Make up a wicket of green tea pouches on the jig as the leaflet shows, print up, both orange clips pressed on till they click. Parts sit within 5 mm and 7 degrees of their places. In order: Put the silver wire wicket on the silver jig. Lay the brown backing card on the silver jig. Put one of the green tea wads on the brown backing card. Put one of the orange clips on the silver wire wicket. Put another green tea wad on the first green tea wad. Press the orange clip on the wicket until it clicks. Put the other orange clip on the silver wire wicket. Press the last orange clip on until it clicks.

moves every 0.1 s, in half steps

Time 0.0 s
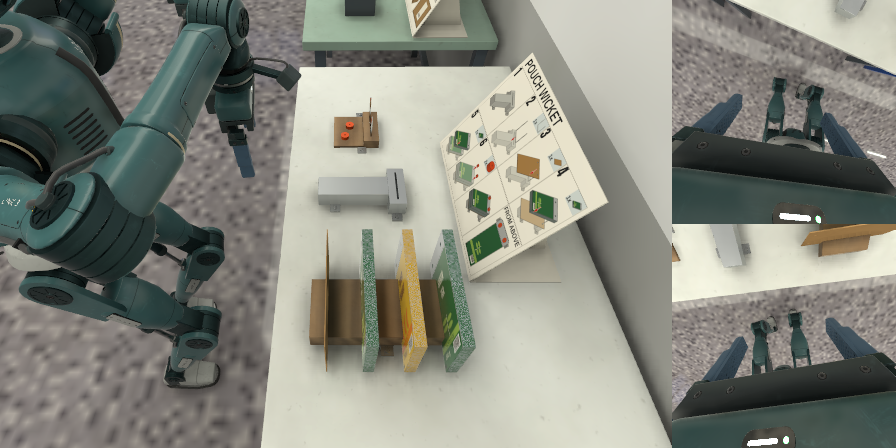C554 R466622372501600500510500400110e445580301 L440613436500600501510501400110e410570503

hold
B504497501
B515491504
B528483507
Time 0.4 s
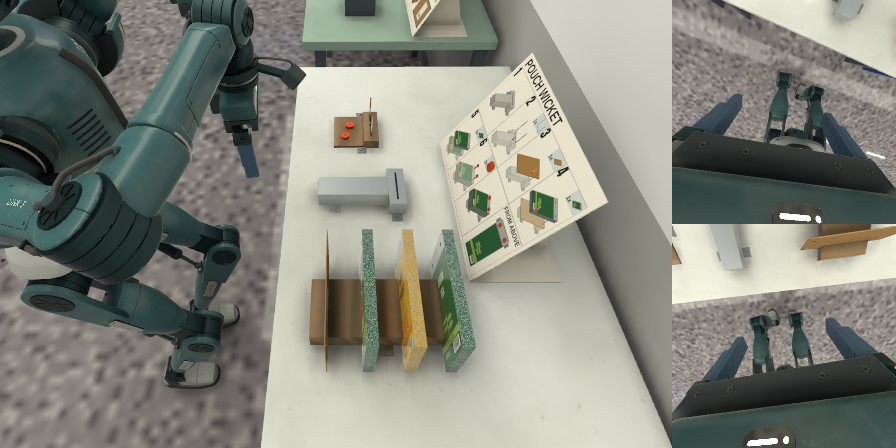C554 R469621371502600500511500401110e448580300 L443612434500600501510500401110e412570502

B540476510
B546472512
B547472513
B542475511
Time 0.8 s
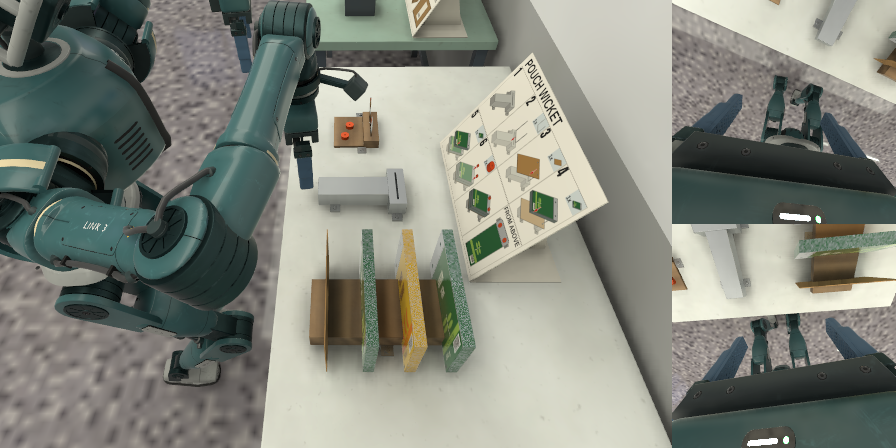C554 R492622365501600500514500401110e471580294 L463613427500600501514501401110e428570494

B532481509
B519489505
hold
hold
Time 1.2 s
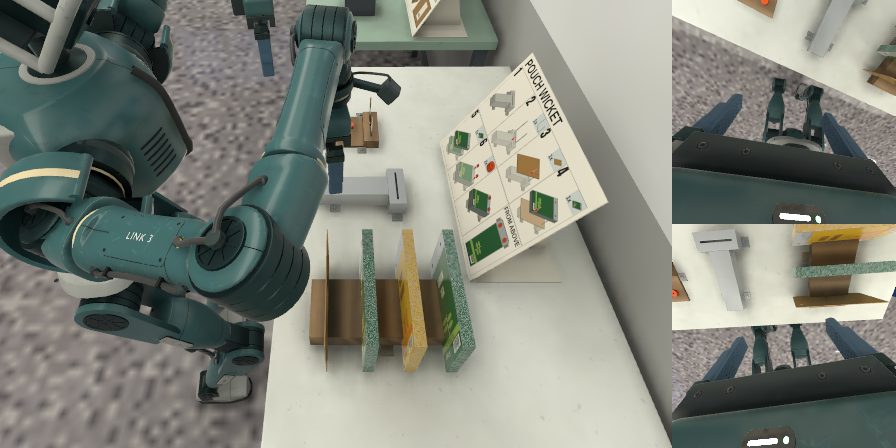C554 R500622363501600500515500401110e483580291 L470613425500600501515501401110e436570491

hold
hold
hold
hold
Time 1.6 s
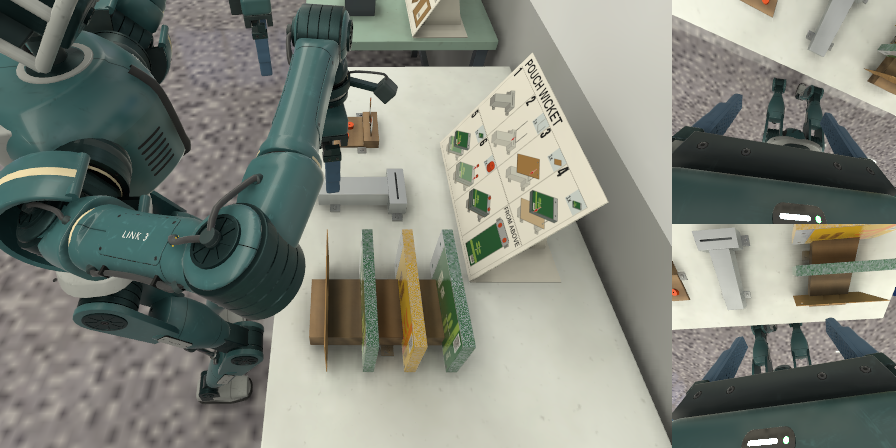C554 R499622363501600500515500401110e482580291 L469613425500600501515501401110e435570491

hold
R500502497502512501460 L505504504500500500495
R500506490504526501460 L512510507
R500510483509550502460 L517514510500502500500
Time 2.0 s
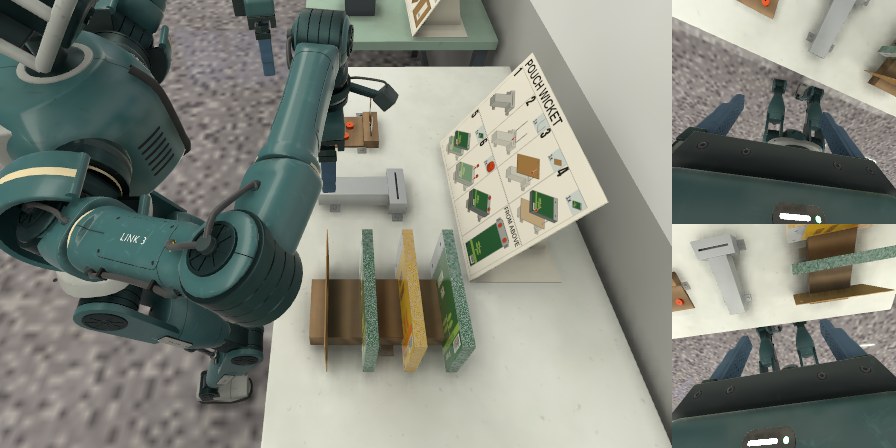C554 R499622362501600502502502400091e482581289 L471614426500600501515501401105e436570491

R500512477510572503460 L520516513
R497512470514586505460e473506450 L528522519500502500500
R500512467514594508460e466506445 L538528523500502500500
R500512467516598512461e465510446 L541530526500504500500
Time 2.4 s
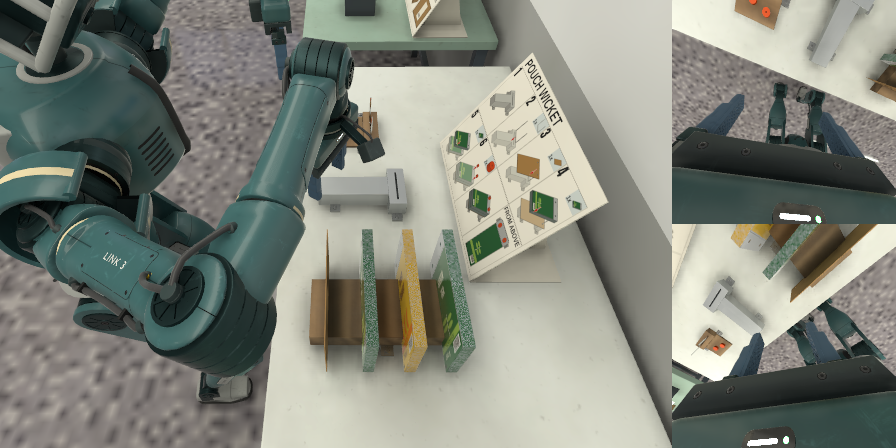C554 R499625355501599512440511421055e476582279 L477619431499600500513501401105e437574493

R500510467516598515500e464514448 L544532528500504500500
R498508466517598518500e463516450 L549532532500504500500
R498508466514596521500e462516454 L552534531501504498500
R500508467515596524500e462518457 L552534531500504497500
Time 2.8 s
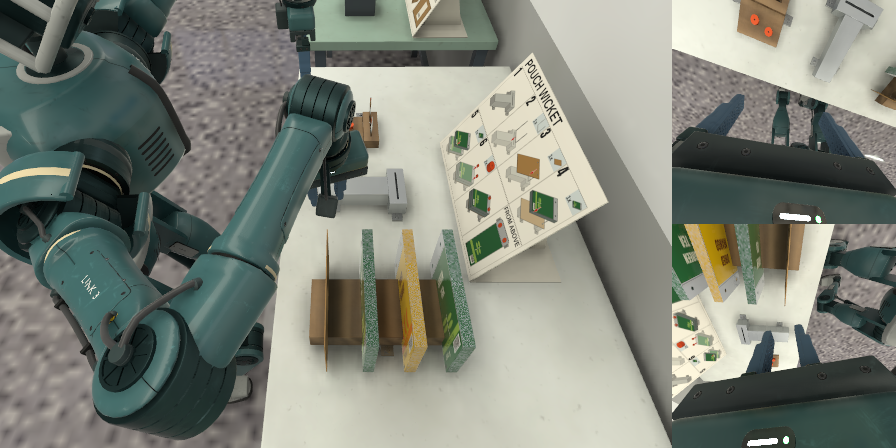C554 R499627348501597525402505482030e468586268 L488627437500600501510501400105e439579494

R500508467515596526500e461520458 L550532533498504499500
R500508467516594529500e460520460 L550532533500504500500
R498508466514592531500e459522462 L550534530501504498500
R500510467515592534500e459524464 L550536530501504498500
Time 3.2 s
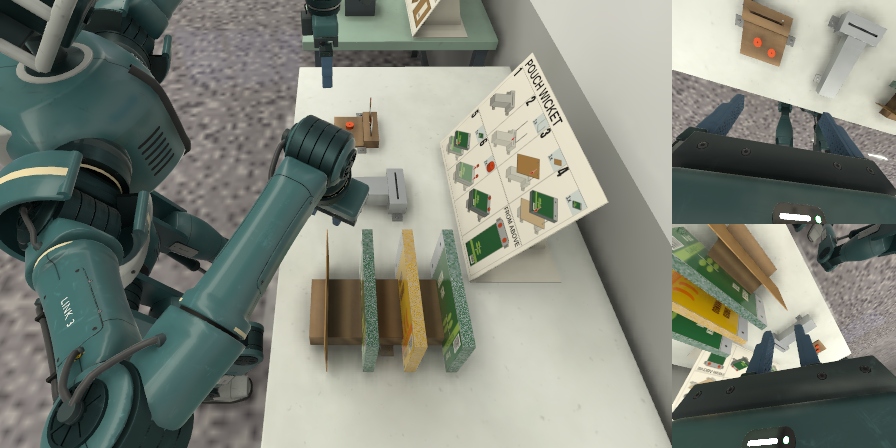C554 R498629341501593536414482549030e460590260 L499634444500600500507500400105e442583494

R500510467517592538500e458524469 L549536532501504498500
R500510467517590540500 L547538530500504500500
R498512466516588542500 L547540528500504500500
R498516466515588546500 L546542529
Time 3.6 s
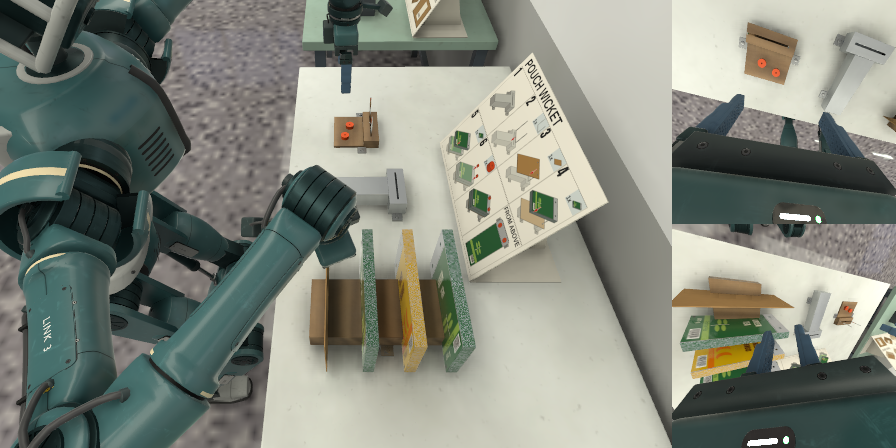C554 R498631334501588547472455585030e451596253 L509642451499600500504500400105e446587493

R498518466514588548500 L544542528500502497500
R500520467516584549500 L542544527500504497500
R498522466516584552500 L541548526e518518489
R498526466515582556500 L539550524500504500500e520518487
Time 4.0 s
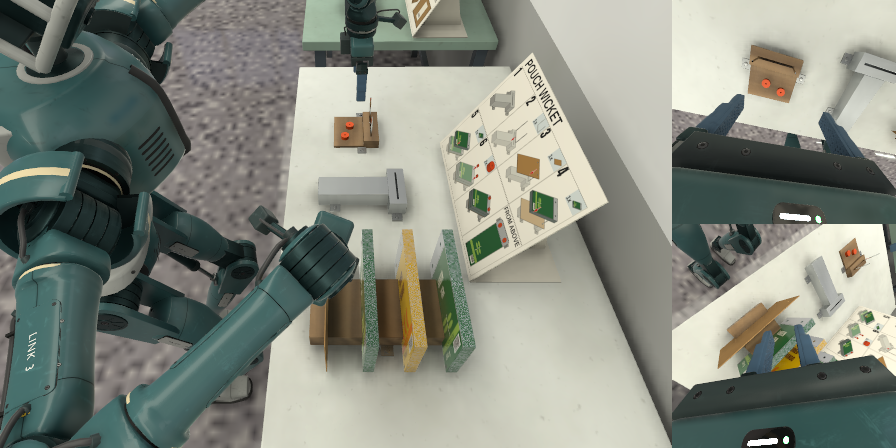C554 R498636327501582557544448573030e442603248 L518652457500600500501500400105e450592491

R500528467515580556500 L536546522
R500534467516578559500 L532546521501502498500
R498536466516574562500 L528542516501502498500
R500538467516568559500 L522534514
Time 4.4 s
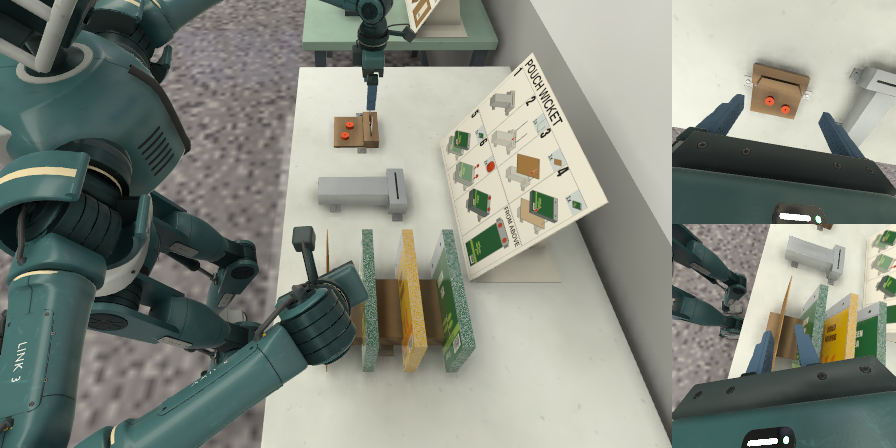C554 R498643320501575566593474528030e434608246 L524662461500600500499500400105e454597488

R499536472512560554500 L519528512
R497528480509544542500 L514522508
R500518487506528525500 L511514506500502500500
R500508493503512512500 L505508504
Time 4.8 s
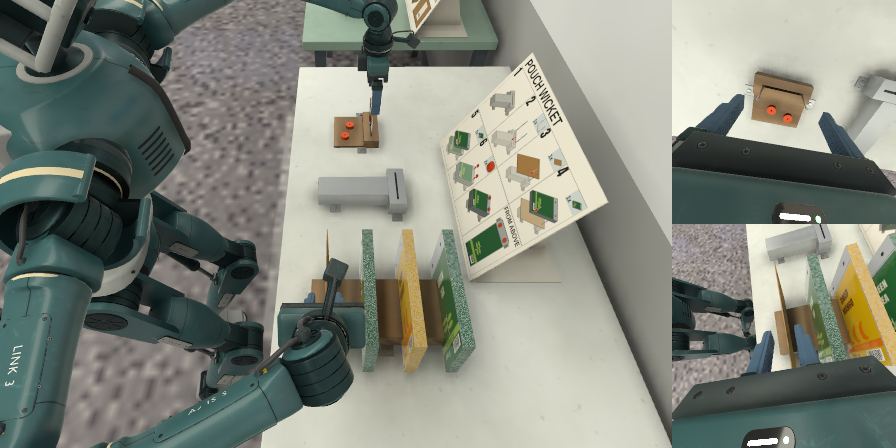C554 R498649316501571571600500499030e429611245 L527666462500600500498500400105e457600486

hold
hold
hold
hold
R500508507 L500506500
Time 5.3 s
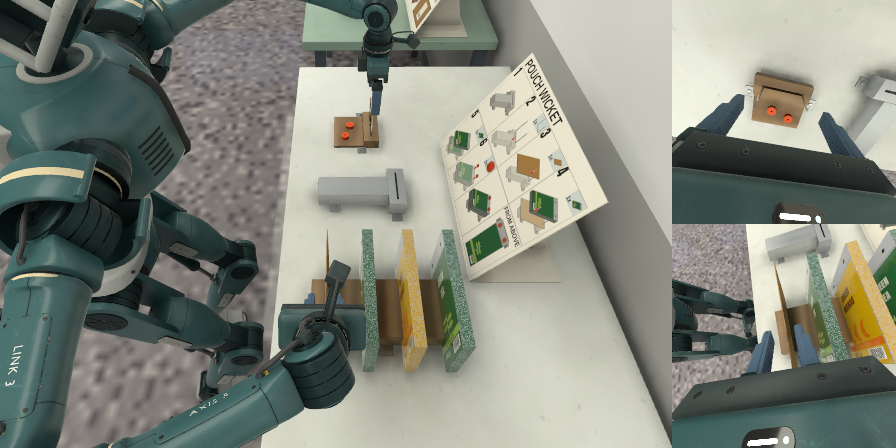C554 R498649316501571571600500499030e429610245 L527666462500600500498500400105e457600486

R501516516 L498516499
R500528527 L497530500
R500538537501500498500 L496542502
R500544540 L496548502e504514498
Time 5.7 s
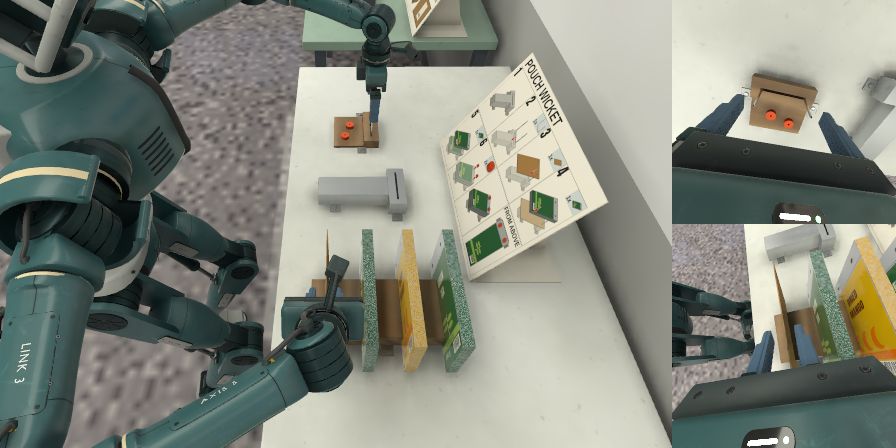C554 R498655322501570571600500499030e432610246 L526673463500600500498500400105e457603487

R500542540 L496544502
R500532530 L497532500
R500520520500500500470 L497522500502500501471
R498510509 L500510500
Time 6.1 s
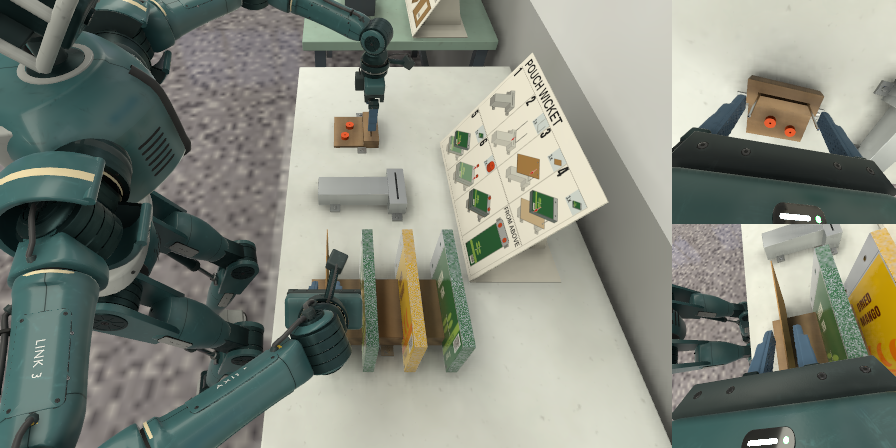C554 R498661328501570571600500499022e437609247 L526680463499600501498501400096e457605486

hold
R500500500
hold
R500500500
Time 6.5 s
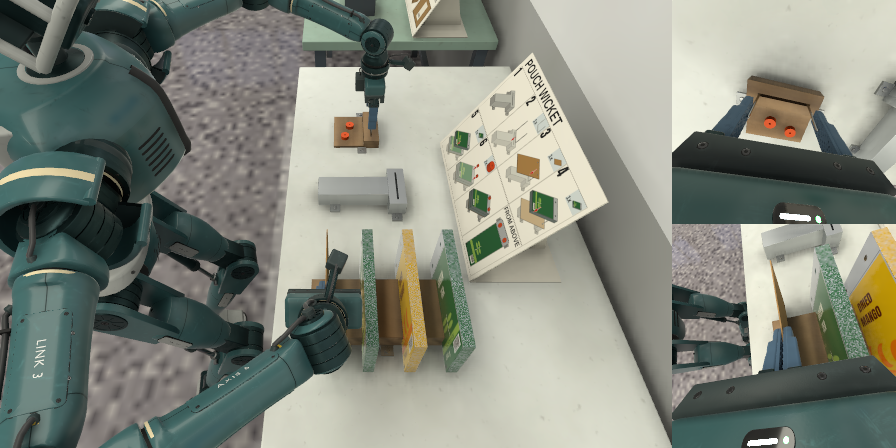C554 R498662328501570571600499499001e437609247 L526680463499600501498501400082e457606486

hold
R500500500500500500500 L499500502500500500490
hold
hold
L500500500500500500500
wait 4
Re500502500
Re500502500
Re500502500
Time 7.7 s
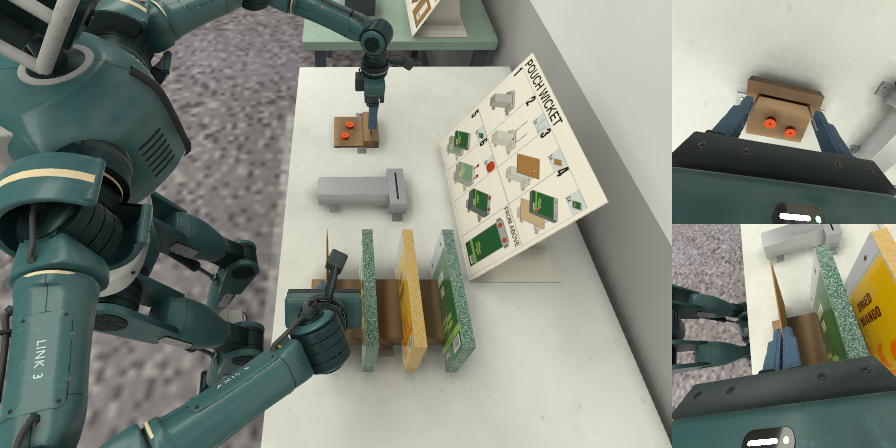C554 R498662328501570571600499499001e437610247 L526680463499600501498501400082e457606486

Re500500500
Re500500500
R500496500e498500499 L500496500
R500484500e498498499 L500486500
R500466500e494496498 L500472500
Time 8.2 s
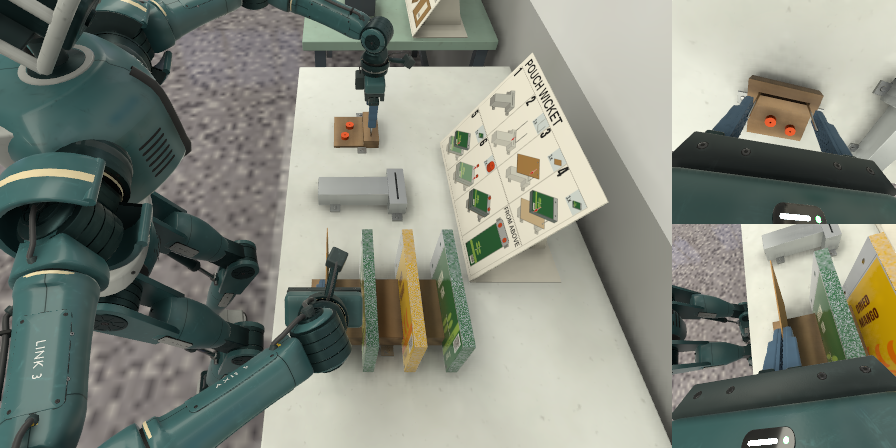C554 R498659328501570571600499499001e436610247 L526678463499600501498501400082e457605486

R500444500e494496498 L500456500
R498436513505506506500e494496498 L500446493
R494446538517520520500e498498499 L503436480
R491466558527532530500e503500500 L508444456
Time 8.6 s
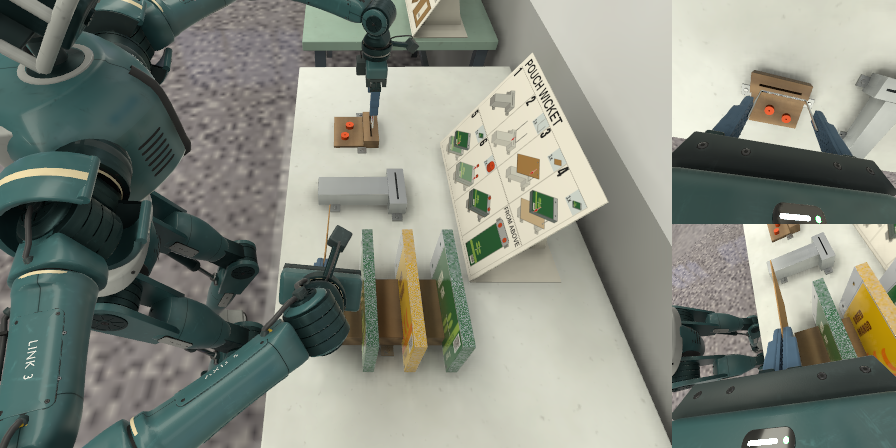C554 R497648333502565576599509489001e436609246 L526666460500600501499501400082e457600486

R490486567532536537500e507502500 L515468426
R490502570535536536500e509504502 L520492407
R493510570536536535500e513506502 L520502400
R494514571536536532500e510532503 L520502400498500499500e524502468
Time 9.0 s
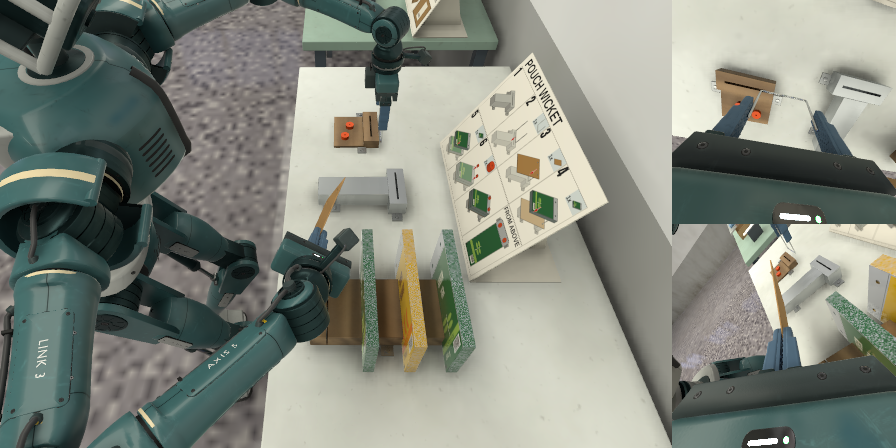C554 R495648348509545589587539471001e438609247 L530664440499600501498501400082e464598476

R496518569536536532500e514540505 L520500400e535502436
R492526584544544538500 L522502401e536500425
R496530599554552548500 L523502400e533502420
R494532601556556552500 L520502407
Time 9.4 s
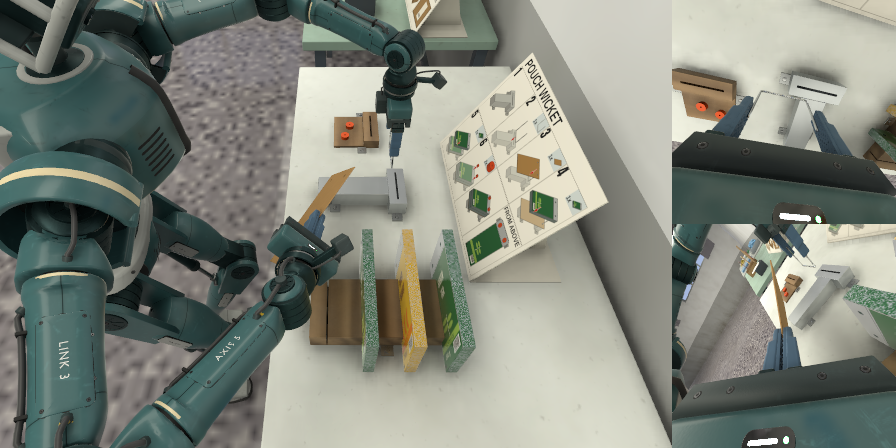C554 R494650361519528594573560467001e441615248 L535664419500600501498501400082e472599461

R496534589548552549500 L516502419
R498534573542548544500 L514502431
R497532568537542540500 L512508451
R496530565538542539500 L506514472
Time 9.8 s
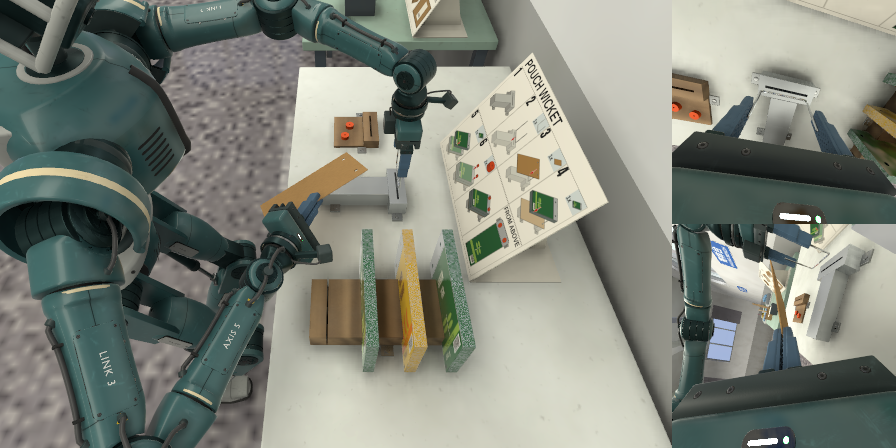C554 R493656376542510590540587472001e443640255 L538665406500600501498501400082e475601447

R498528563536540535500e441658586 L503510490
R497526560535538534500
R497526560536536532500
R495528556533532530500
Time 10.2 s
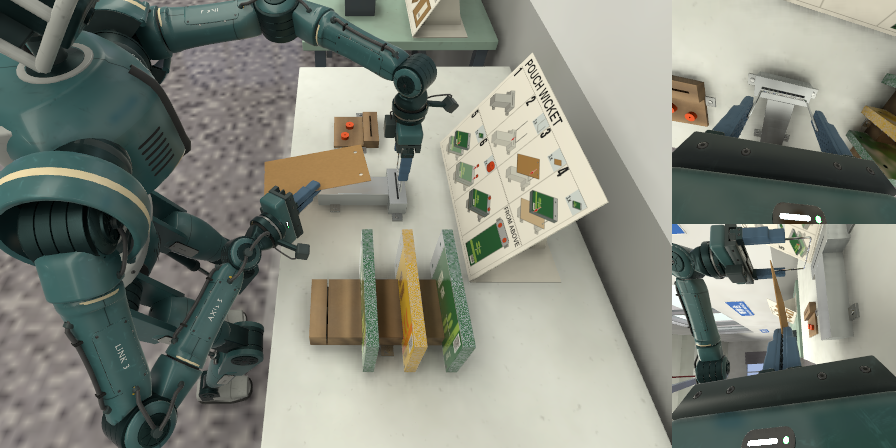C554 R493662389564501577511599490001e427671277 L538666405500600500498500400082e476602446

R496524542525526524500
R498518523515516516500
R500510510508508509500
R499504504
